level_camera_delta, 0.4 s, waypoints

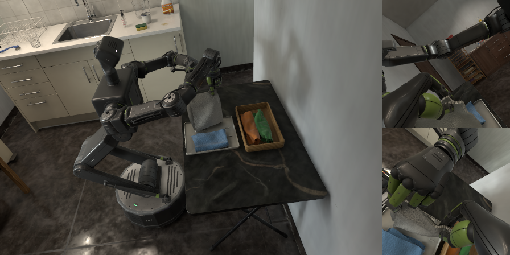R -6 813 1166, 0 93 -37, 1 37 93, 1, tips 15 37 125, 24 52 126, 6 54 127, -10 43 56, -22 42 51. L -127 823 1162, -1 79 -62, -1 62 79, 2, tips 15 -35 126, 24 -52 126, 8 -53 127, -10 -43 56, -22 -41 51. Base. Camera 1029, -10 66 74, 99 15 0

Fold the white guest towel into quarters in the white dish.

R500473520511500500499t501516495i498492497m500493497r500500500l501499501 L501473519505500500498t501483495i498508497m499508496r500500500l500500500 B500500500
